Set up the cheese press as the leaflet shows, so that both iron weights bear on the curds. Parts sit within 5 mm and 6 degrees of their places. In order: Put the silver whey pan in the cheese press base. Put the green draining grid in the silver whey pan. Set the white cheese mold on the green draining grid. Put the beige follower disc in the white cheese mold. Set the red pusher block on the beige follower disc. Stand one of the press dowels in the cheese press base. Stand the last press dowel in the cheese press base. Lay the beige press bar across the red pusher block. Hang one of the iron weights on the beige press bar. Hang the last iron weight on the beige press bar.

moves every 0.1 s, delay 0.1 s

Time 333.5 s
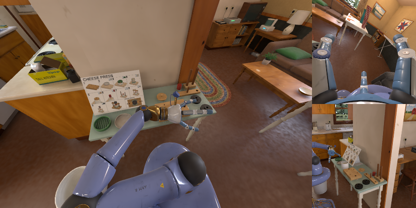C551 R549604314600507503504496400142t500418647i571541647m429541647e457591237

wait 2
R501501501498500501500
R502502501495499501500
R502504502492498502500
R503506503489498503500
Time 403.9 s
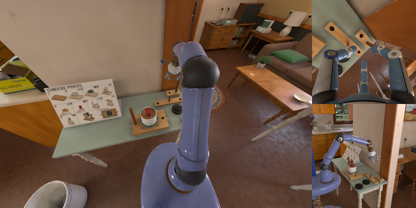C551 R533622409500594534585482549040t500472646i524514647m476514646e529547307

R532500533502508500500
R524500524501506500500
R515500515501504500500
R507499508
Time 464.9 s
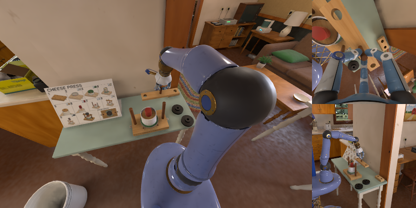C551 R506612368494595530574484566010t500486646i509505645m488507646e530535270

R467485459497500500500
R468494461497500500500
R472499466497500500500
R481502476
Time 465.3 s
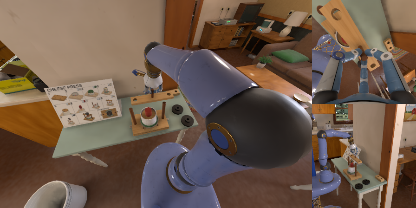C551 R492607352494596527574486566010t500486646i509505645m488507646e529535260

R489504486i474485479m529479474
R495503494
R498500498499499500500
hold
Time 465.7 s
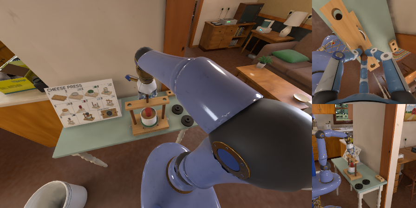C551 R488608346494596526574487566010t500486646i509505645m488507646e529535258

hold
R500505502497500498500
R500509504495500497500
R500508504496500498500
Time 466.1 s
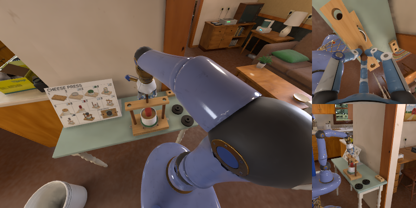C551 R488609347496597523573487567010t500486646i509505645m488507646e529535263

R500505500
R500504499
R500506500
R501509500
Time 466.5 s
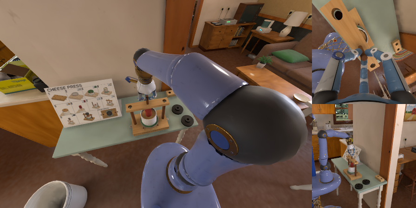C551 R488612347497598520573488567010t500486646i509505645m488507646e528535264

R500512500
R500513500
R500513500
R500513500t499525484i475485480m529478474
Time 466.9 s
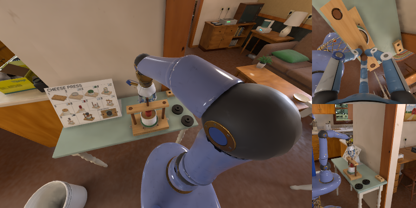C551 R488618347497598520573488567010t500486646i509505645m488507646e528535266

R500513500
R500509500
R500505500
hold
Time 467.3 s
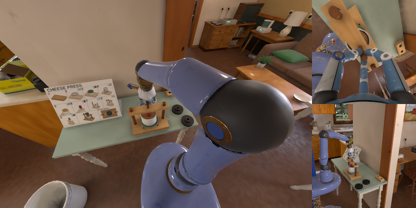C551 R488622347497598520573488567010t500486646i509505645m488507646e528535267

hold
Rt499519489i481489487m524483482
Rt500507497i493496496m509493495
Rt500499500i501500500m499500500
Rt500499500i501501500
Rt500499500i501501500m499501500
R500499500t500498499i501501499m499501499
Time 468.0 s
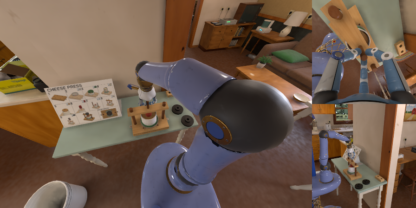C551 R488622347497598520573488567014t500484646i511506645m486508647e528535267

R500493500t500495500i506503500m494503500
R501484500t500487500i512507501m488507500
R506472502501501500500t500483500i516509501m486508500
R513464506502503501500t500482500i518510501m485509500
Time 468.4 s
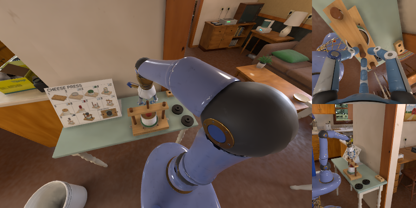C551 R489616347497598521573488567037t500472646i521512646m477513647e529535264

R527473514504506502500t500482501i517510501m485509500
R541488522505509502500t500482501i517510501m484509500
R548497526501511502500t500482500i517510500m483510500
R548500526495511501500t500482500i517510500m483510500
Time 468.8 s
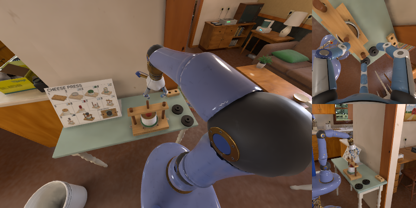C551 R504608356496597526581488557082t500449647i541524647m458524647e530535263

R544509525490510500500t500487500i514508500m486508500
R540520523488509500500
R534532519490508500500
R530541517493507499500
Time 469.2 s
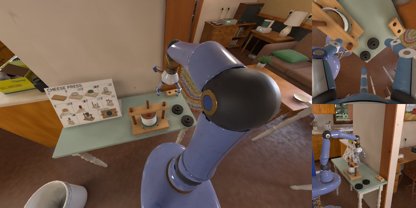C551 R521616365497599511588497547111t500436647i555531647m445532647e532536279

R527546514495506499500
R524547513497505499500e511509532
R522548512498505499500
R522548512498505500500
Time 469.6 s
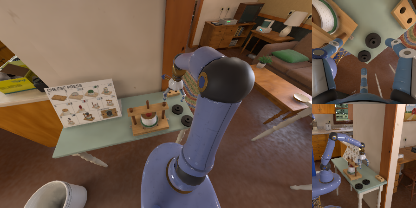C551 R532637370499600504592499540112t500436647i555532647m445532647e536540294

R521549512499504500500
R521549512499504500500
R520547511499505499500
R519543511499505499500
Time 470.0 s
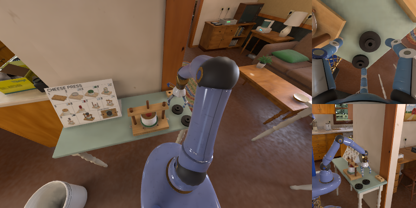C551 R541658375499600500594501533112t500436647i555532647m445532647e540548308

R514532508
R509520505500502500500
R504509502
hold
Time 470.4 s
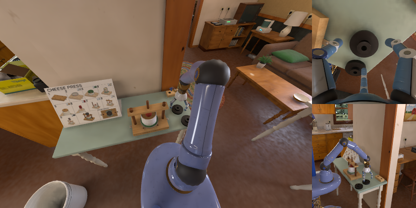C551 R546668377499600499595501530112t500436647i555532647m445532647e543553315

hold
hold
R500507500
R500514500500500499500
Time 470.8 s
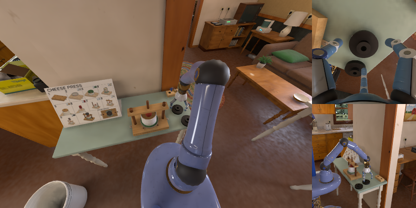C551 R546669377499600500595501530112t500436647i555532647m445532647e543553315

R500522500
R500526500
R500522500
R500514500
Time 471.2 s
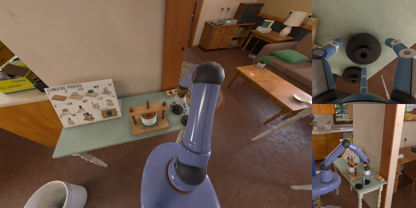C551 R546677377500600499595500530112t500436647i555532647m445532647e542557319

R499506499
hold
R500500500
hold
hold
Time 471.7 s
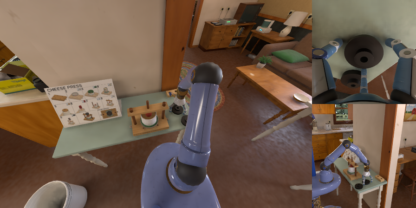C551 R546680377500600500595500530112t500436647i555532647m445532647e543558321

hold
Rt500506500i497498500m504498500
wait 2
Ri497498500m504498500
Rm504498500
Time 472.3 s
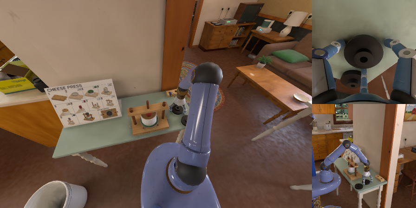C551 R546680377500600500595500530100t500442647i551529647m451529647e543558321

Ri497498500m504498500
Rt500502500i497498500m504498500
Rt500503500i497498500m504498500
Rt500503500i497498500m504498500
Rt500503500i496498500m499500500
Rt500499500
Ri500501500
Rt500510500i488493499m515491499
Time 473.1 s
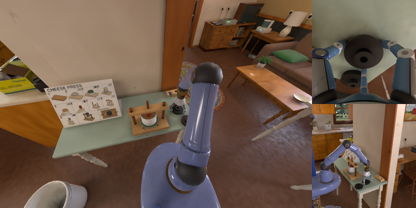C551 R546680377500600500595500530095t500444647i547527647m452528647e543558321

Rt500522497i473485494m528483494
Rt500530494i463479488m538478488
Ri464480489m537478489
R500496500
R500491500
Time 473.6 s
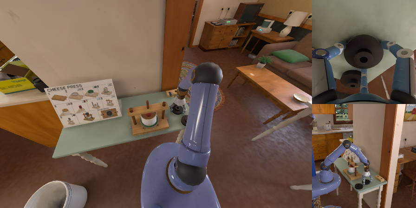C551 R546680377500600499595500530089t500447647i545525647m455527646e543558321

R499480499
R497467498500499500500
R493454496500498500500
R489447494500498500500
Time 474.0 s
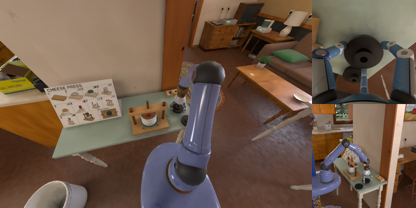C551 R545673377500600499595500530089t500447647i544526647m454527646e542555317

R486445493500497500500
R485445492500497500500
R485445492500497500500
R485444492500497500500
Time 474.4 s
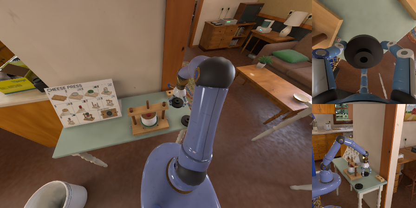C551 R539649374500600500594500535089t500447647i544526647m454527646e537544301

R484445491499497500500
R482447491499497500500
R479449489500496500500
R475451487500495500500
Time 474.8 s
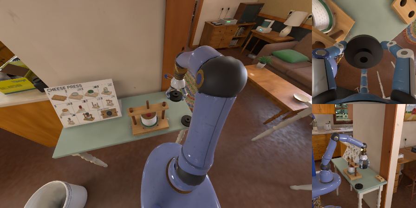C551 R533630370501600500592499539089t500447647i544526647m454526646e535540293

R470456484499494500500
R464463481499492500500
R459473478499491500500
R455483476500490501500
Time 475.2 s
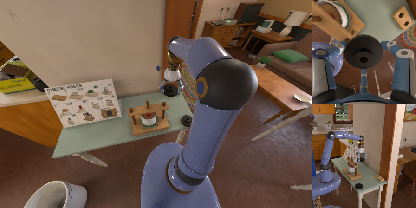C551 R518611363501600500587499549089t500447647i544526647m454526646e531537282

R453492475500490501500
R452497474500490500500
R456501477499491500500
R462505480499492501500
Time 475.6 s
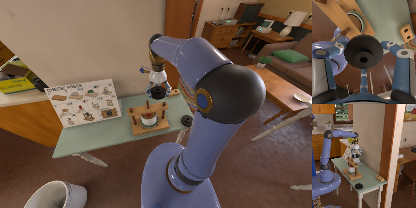C551 R501609354501600501580499560089t500447647i544526647m454526646e529536277

R472507485500494501500m537480489
R485507491500497500500
R494505496
hold
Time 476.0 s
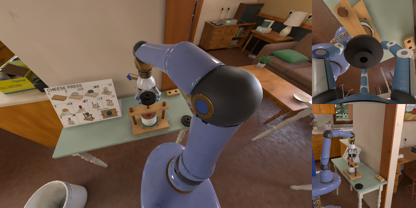C551 R488612347501600500575499566089t500447647i544526647m455527646e527536277

hold
hold
hold
R500500499500499501500
R500503499
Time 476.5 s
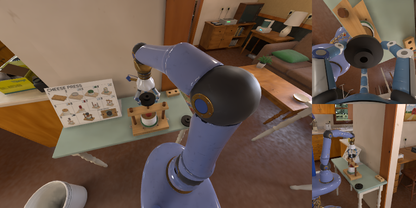C551 R488613347501600500575499566089t500447647i544526647m455527646e527536277

R501503499499500501500
R501501499
R500501499
R500503500
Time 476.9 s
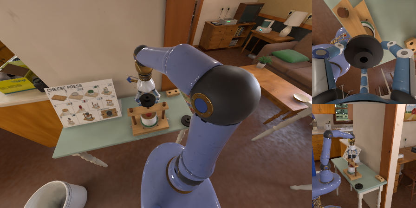C551 R488616347500600499574501567089t500448647i544526647m455527646e527536277

R500508500
R500513500
R500514499
R500514500
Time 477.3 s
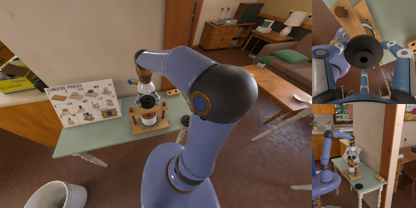C551 R488621347500600499574501567089t500448647i544526647m455527646e527536279

R501514500
R501514500
R500514499
R500513499
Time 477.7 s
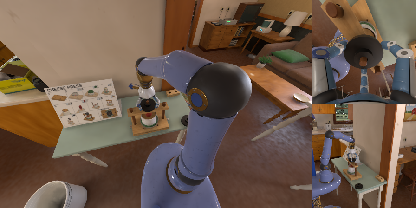C551 R488628347500600499574501567089t500448647i544526647m455527646e526537281

R500508500
R501503500
hold
R500498499
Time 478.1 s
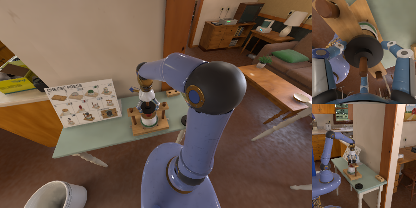C551 R488633347500600499574501567089t500448647i544526647m455527646e526537283

hold
hold
R500501500t500521497i472484494m529484494
Rt500507499i490494499m510494499
Rt500499500i501500500m499500500
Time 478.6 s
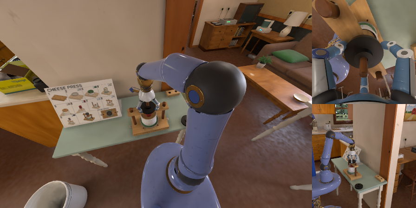C551 R488633347500600499574500567090t500447646i545526647m454527646e526537283

Rt500499500i501501500m499501500
Rt500499500i501501500m499501500
Rt500498500i501501500m499501500
Rt500495500i505503500m496502500
Rt500490500i510505500m490505500
Rt500492500i508504500m489506500
Rt500496500m490505500
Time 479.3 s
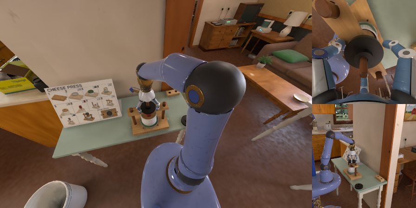C551 R488633347500600499574500567102t500440647i551530647m450530646e526537283

Rm498501500
Rm502499500
R500498500m503498500
R500491500
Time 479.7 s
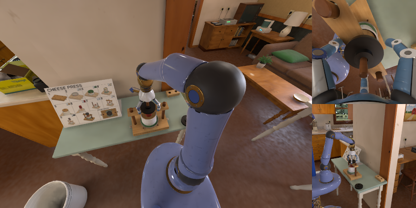C551 R488633347500600499574501567113t500436647i555532647m443533646e526537283

R501482500
R503468499501501500500
R507458500503502500500
R519466500508506501500
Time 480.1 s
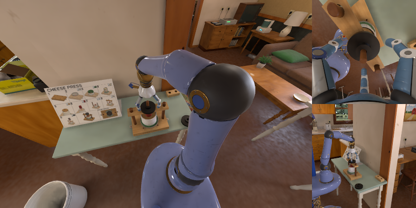C551 R489623347500600501575500566113t500436647i555532647m444532646e527536279

R532482500512510502500
R539493500514512502500
R542497500513513502500e501500458
R548499501508515503500
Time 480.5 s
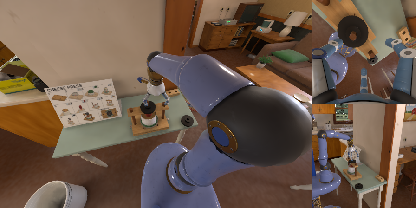C551 R502616347498598518584492554113t500436647i555532647m444532646e530535264

R553500502503516503500
R549500504495515502500
R544503504488514501500
R542514504486513500500
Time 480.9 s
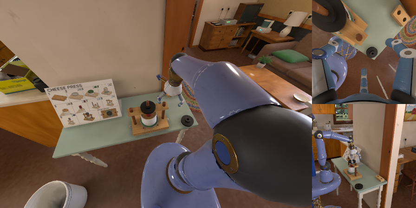C551 R525616348498599516595497531113t500436647i555532647m444532646e530535259

R542526504487513500500m501500500
R539536503490512500500
R535543503494511499500
R531547502497510499500
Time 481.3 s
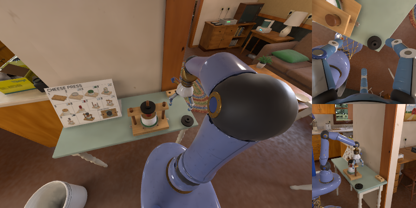C551 R542630349499600501599501514112t500436647i555532647m444532646e534535274

R528549501499509499500
R527551501500508499500
R525550501500508499500
R524549502501508500500
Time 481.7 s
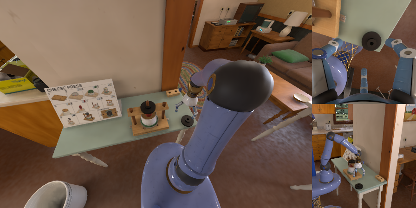C551 R553652350499600499600501501112t500436647i555532647m445532646e539538288

R522545502501507500500
R517534501501505499500
R511522500501503499500
R505511500
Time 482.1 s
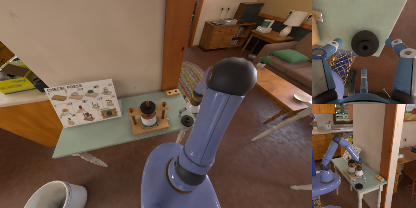C551 R561667350499600499600501493112t500436647i555532647m445532646e544543299

hold
hold
hold
R500506500
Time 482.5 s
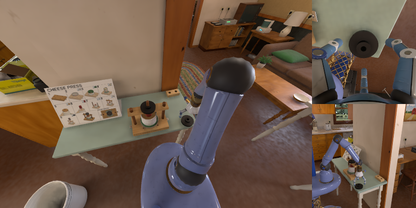C551 R561668350499600500600501493112t500436647i555532647m445532646e544544299

R499514499
R499522499
R500525500500500499500
R500521501
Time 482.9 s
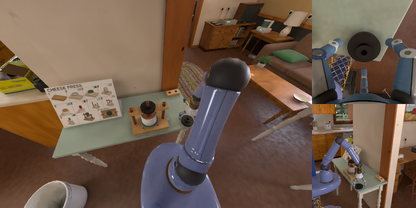C551 R561675350499600499600501493112t500436647i555532647m445532646e545546303

R500514500
R500506500
hold
R500500500
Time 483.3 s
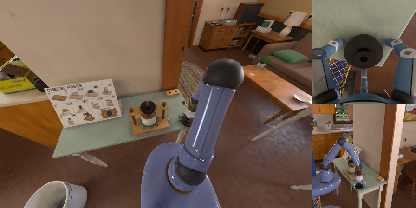C551 R561680350500600499600500493112t500436647i555532647m445532646e546549308

hold
Rt500502500i498499500m503498500
Rt500505500i496498500m505497500
Rm505497500
Ri496497500m505497500
Rt500502500i496497500m505497500
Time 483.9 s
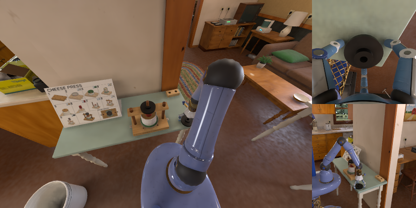C551 R561680350500600499600500493102t500441647i552530647m450529646e546549308

Ri496497500m505497500
Rt500502500i495498500m505497500
Rt500503500i495498500m505497500
Rt500504500i495498500m500499500
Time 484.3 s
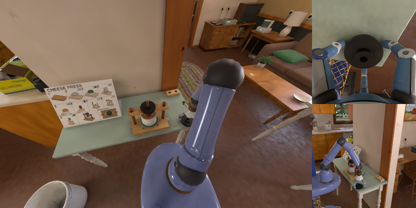C551 R561680350500600499600500493094t500443647i546527647m454527646e546549308

Rt500504500i496497500
Rt500504500i500499500
Rt500499500m501499500
Rt500509500i486492499m515491499
Rt500521497i471484493m529484494
R500499500t500530495i462479488m538478489
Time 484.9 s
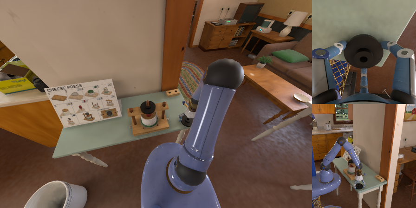C551 R561680350500600499600500493088t500447647i544525647m455526646e546549308

R499493500
R499485500
R497471500t500528494i464479488
R494456500500499500500
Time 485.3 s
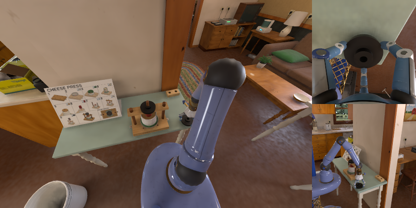C551 R561676350500600499600500493086t500448647i543525647m456525646e545548306

R488446500500498500500
R484443499500497500500
R482442499500496500500
R482442499500496500500
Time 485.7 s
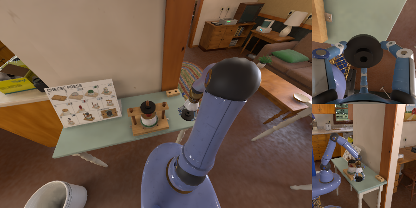C551 R555652349501600500600499497086t500448646i544525647m456525647e538538287

R482442499500496501500
R482442499499496501500
R480443499499496500500
R476445499500495500500
